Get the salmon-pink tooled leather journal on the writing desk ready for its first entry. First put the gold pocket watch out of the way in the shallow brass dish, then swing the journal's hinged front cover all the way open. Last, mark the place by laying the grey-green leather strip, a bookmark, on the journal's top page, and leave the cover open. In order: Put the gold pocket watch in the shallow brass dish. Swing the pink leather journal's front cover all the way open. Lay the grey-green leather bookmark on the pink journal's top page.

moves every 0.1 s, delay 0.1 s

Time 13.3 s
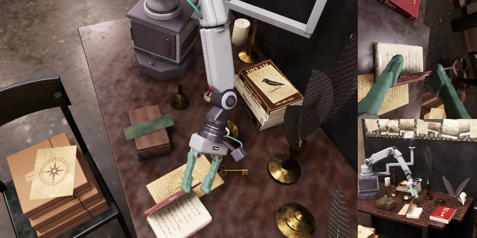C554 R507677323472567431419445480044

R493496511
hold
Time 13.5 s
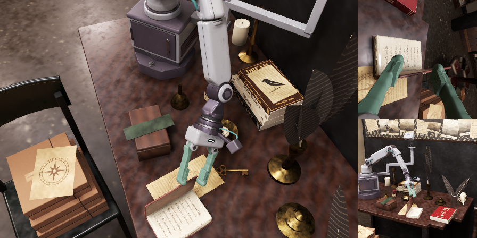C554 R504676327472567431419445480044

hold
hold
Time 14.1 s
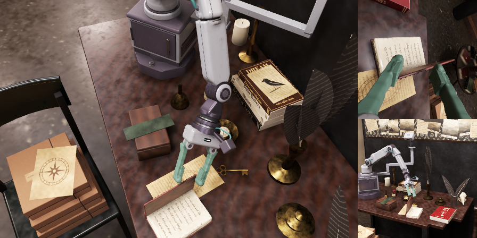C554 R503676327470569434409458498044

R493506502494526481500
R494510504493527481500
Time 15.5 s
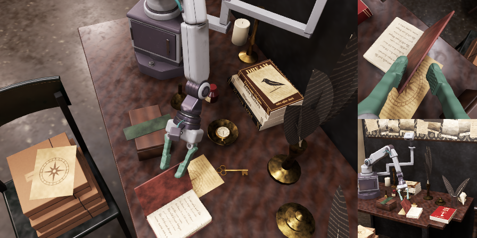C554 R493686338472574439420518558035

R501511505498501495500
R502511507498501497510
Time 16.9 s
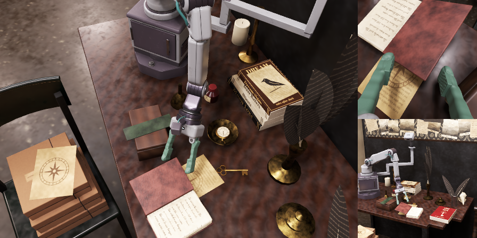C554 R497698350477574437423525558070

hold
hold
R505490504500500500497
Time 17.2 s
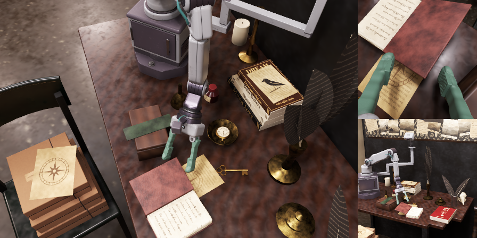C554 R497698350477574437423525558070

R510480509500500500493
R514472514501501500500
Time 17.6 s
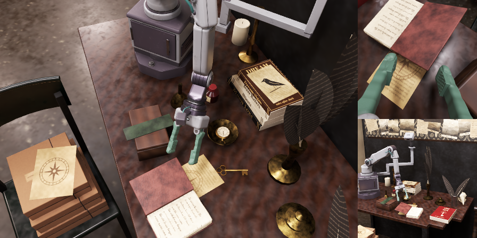C554 R500690353476575438423525559063

R497483535509514500500
R490491539512517499500
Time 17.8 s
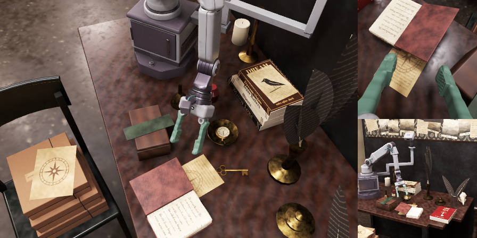C554 R502685359473576441426523564063

R487497539513518499500
R485500539513519499500
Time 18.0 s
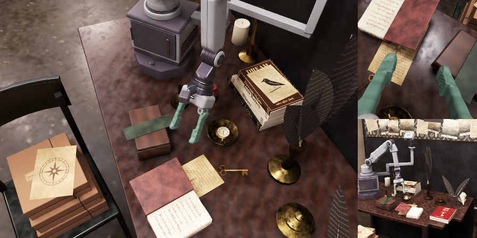C554 R500682367467581452435518574063

R485500538513518499500
R488500532511515499500
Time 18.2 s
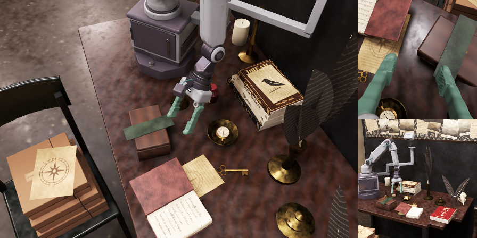C554 R497682375462585464446511583063

R491500524509512500500
R495500514
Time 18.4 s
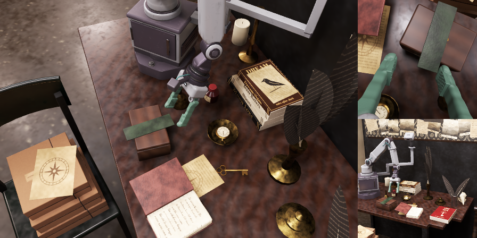C554 R494682382460588476456504589063

R498500505
hold
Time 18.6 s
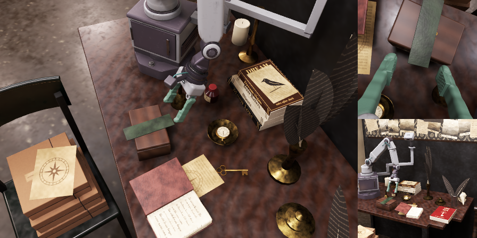C554 R493682386458589482460500592063

hold
R497511500500501500497
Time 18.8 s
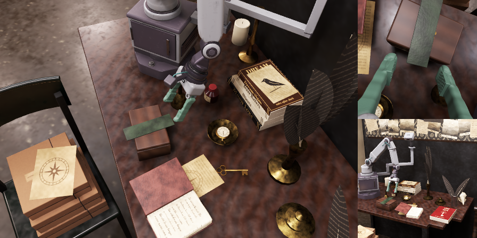C554 R493682386458589482460500592063

R494520500500501500495
R493522500
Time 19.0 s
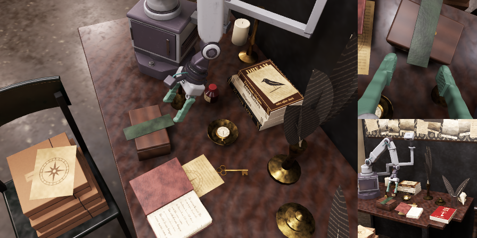C554 R493683386458589482461500592063

R493518499
R493515498
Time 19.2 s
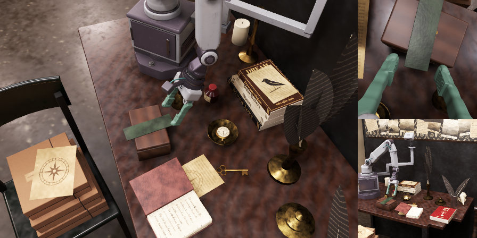C554 R491688386458589482461500592058

R494512497
R496506498
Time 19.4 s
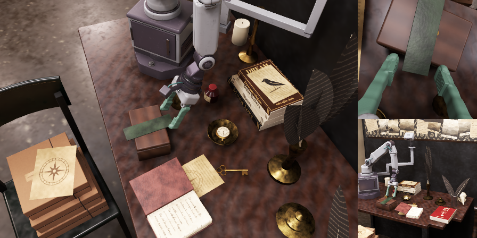C554 R489692386458589482461500592058

R499501499500500500497
R500500500
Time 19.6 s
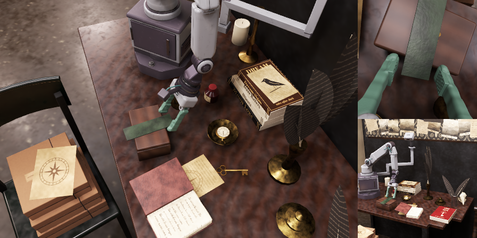C554 R488693385458589482461500592058

R500500500500500500478
hold
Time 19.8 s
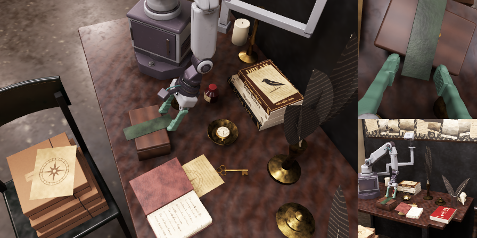C554 R489693385458589482461500592055

hold
hold
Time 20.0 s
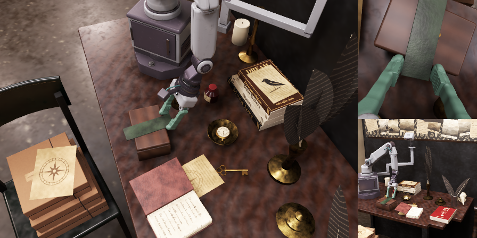C554 R488693385458589482461500592043

hold
hold
R500488500
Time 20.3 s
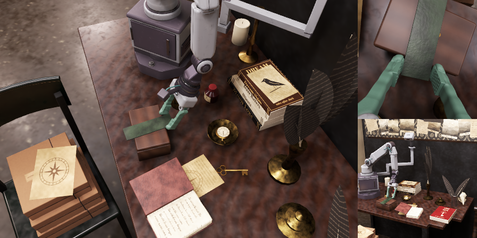C554 R488693385458589482461500592043

R502478497500499500500
R507479486500498500500
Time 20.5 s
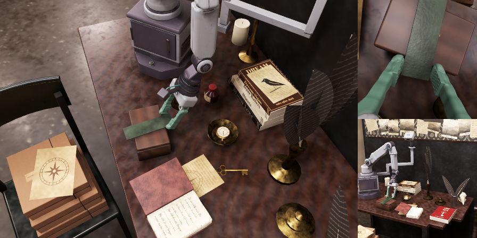C554 R488692385458589482461500592043

R512487473500496500500
R517496462500494500500
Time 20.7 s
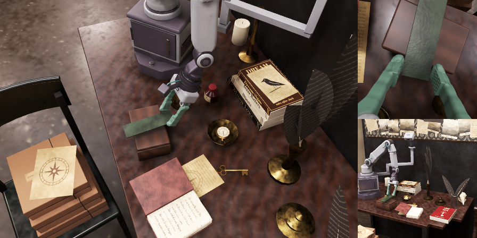C554 R490687383458589482460500592043

R520501456500493500500
R522503454500493500500
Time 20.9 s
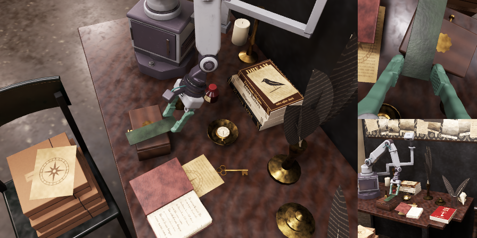C554 R493685375459589480457500590043

R522503453499493500500
R521504453499493500500
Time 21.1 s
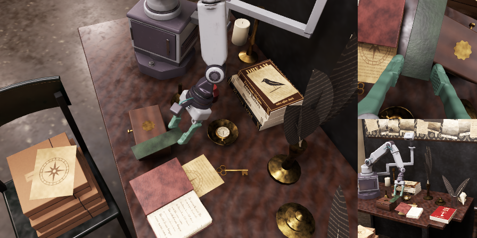C554 R498686365460589479452499588043

R521504453499492500500
R522505453499492500500
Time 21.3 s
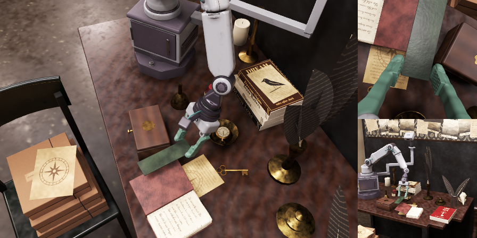C554 R502687355461589477448499586043

R522506455499494500500
R519509461499496500500
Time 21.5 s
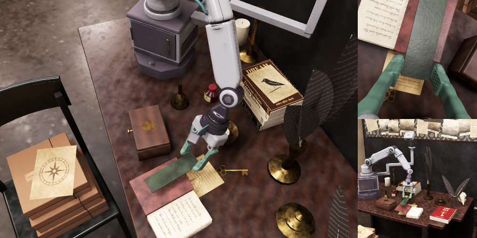C554 R507688345462589475444500583043

R517513467499497500500
R515514472
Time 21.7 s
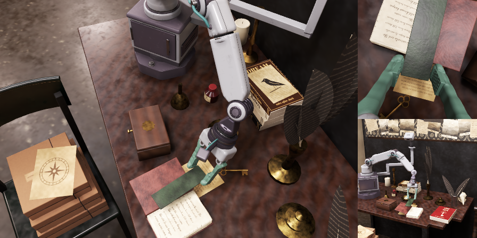C554 R511690337463589474441500581043

R513512477
R509509485
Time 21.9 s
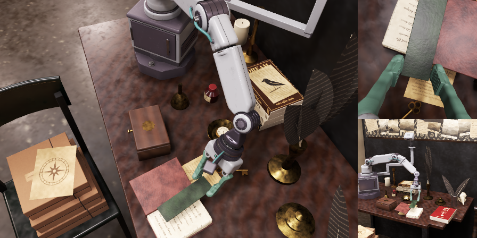C554 R514693331463589473440500580043

R504505493
hold
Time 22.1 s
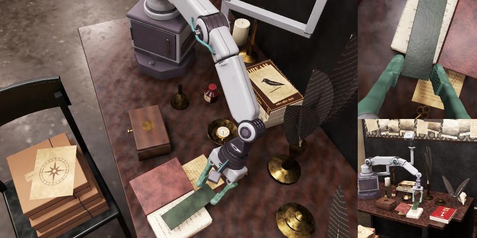C554 R517695327463589473440500580043

hold
R497506498
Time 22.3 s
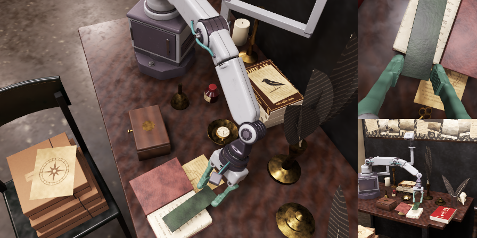C554 R517695327463589473440500580043

R494513497
R494514498
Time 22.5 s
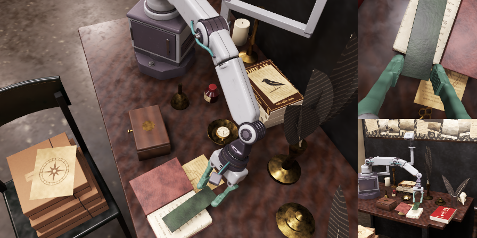C554 R516696326463589473440500580043

R497511498
R499509498
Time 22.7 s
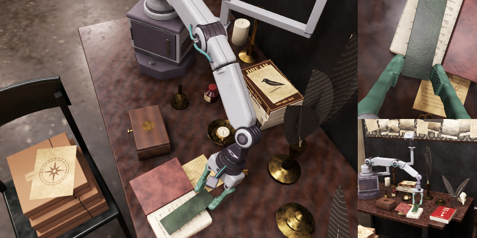C554 R515699326463589473440500580043

R499508499500500500510
R499505499500500500509
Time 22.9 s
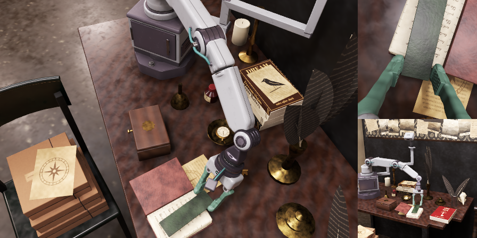C554 R515701326463589473440500580043

hold
R500500500
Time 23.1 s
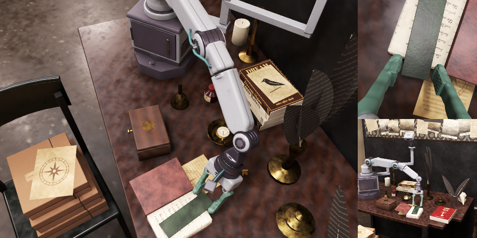C554 R514702325463589473440500580052

hold
hold
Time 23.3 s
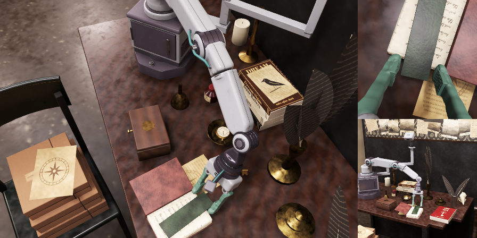C554 R514703325463589473440500580052

hold
R504490503500500500505
R507480506500500500508
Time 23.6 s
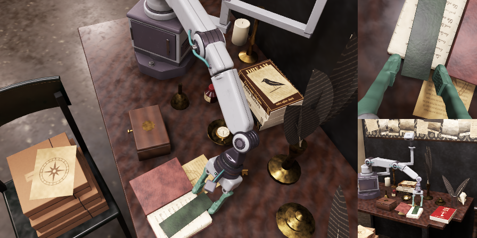C554 R514703325463589473440500580052

R509472506
R508466506500500500504
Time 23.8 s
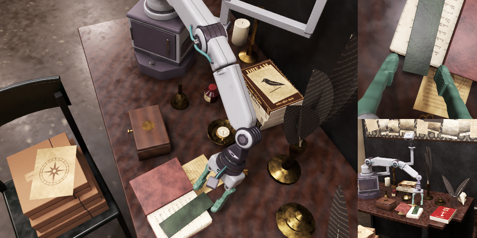C554 R516698327463589473440500580060

R508459506
R508456506
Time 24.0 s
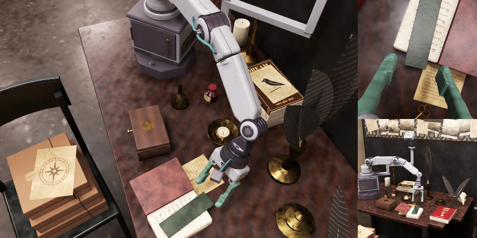C554 R518691328463589472440500580064

R507463506
R505473504
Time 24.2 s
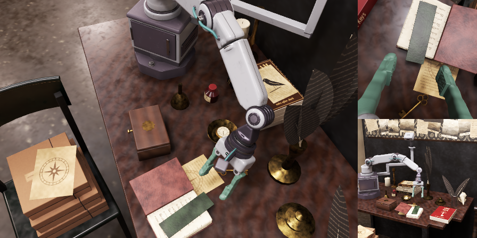C554 R520682329463589472440500580064

R502486502
R501495501501500500503
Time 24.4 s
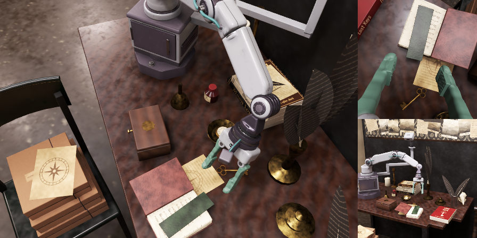C554 R521676330463589472440500580064

R500500500501500500503
R500501500500500500500
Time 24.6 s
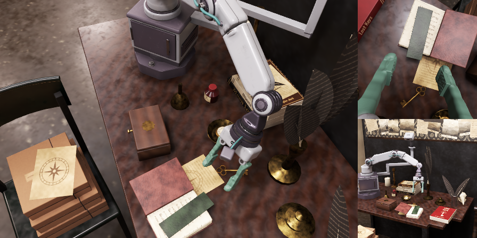C554 R521674330463589473440500580065

hold
R500500500
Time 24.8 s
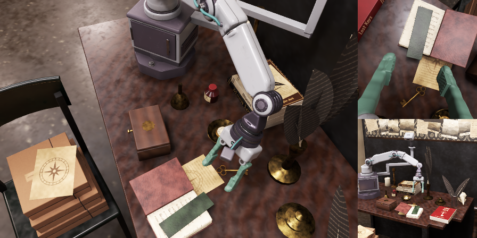C554 R521674330463589473440500580067

hold
hold
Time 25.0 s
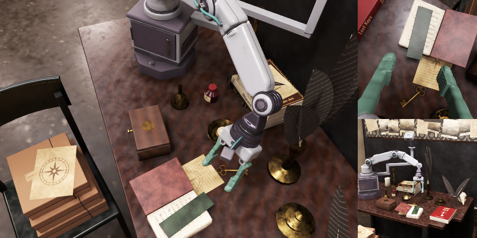C554 R521674330463589473440500580067

hold
hold
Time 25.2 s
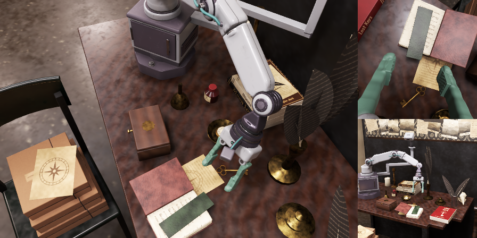C554 R521674330463589473440500580067

hold
hold
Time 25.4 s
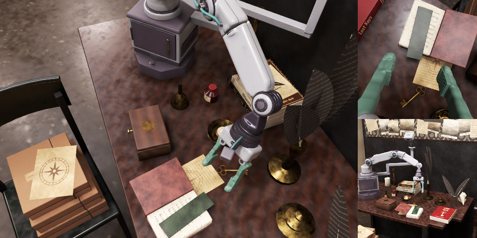C554 R521674330463589473440500580067

hold
hold
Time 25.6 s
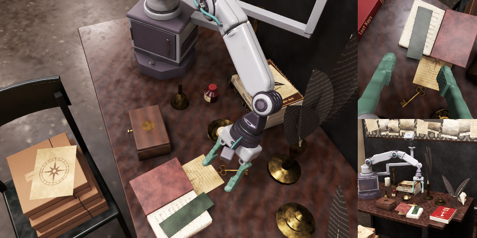C554 R521674330463589473440500580067

done
